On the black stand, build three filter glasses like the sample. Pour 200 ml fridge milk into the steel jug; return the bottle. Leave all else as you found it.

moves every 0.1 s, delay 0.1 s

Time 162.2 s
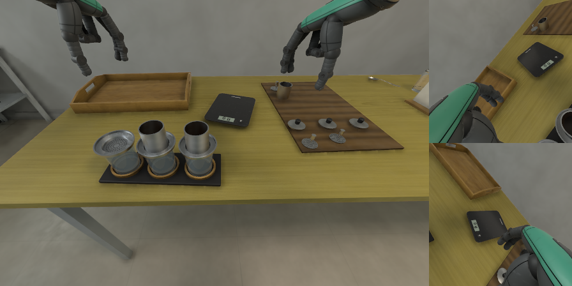C543 R553532337500600501463499593075t515502624i524592625m506591625r490540566l479539559e617517257 L447530340500600500466500406074t515498625i524409626m506408625r490460566l479461559e391519258 E500524

R524492506500502500500
R512496503
hold
hold
hold
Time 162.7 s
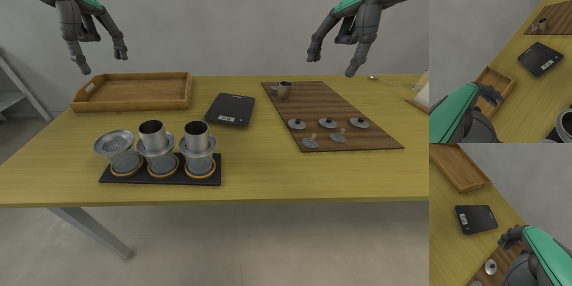C543 R562530340500600501465499594075t515502624i524592625m506591625r490540566l479539559e618518256 L447530340500600500466500406074t515498625i524409626m506408625r490460566l479461559e391518258 E500524

B501498500
B505493500
B510486501
B516478501
B521471501
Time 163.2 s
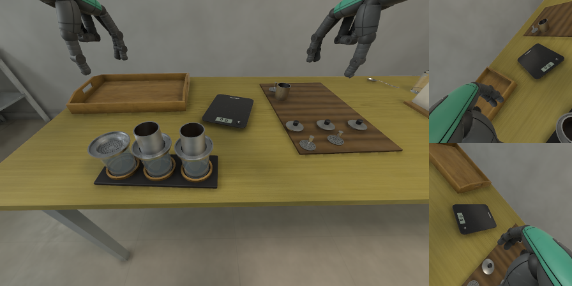C543 R562529340500600501465499594075t515502624i524592625m506591625r490540566l479539559e619518256 L447530340500600500466500406074t515498625i524409626m506408625r490460566l479461559e391519258 E500524

B525465502
B529460502
B532456502
B534453502
B535451503
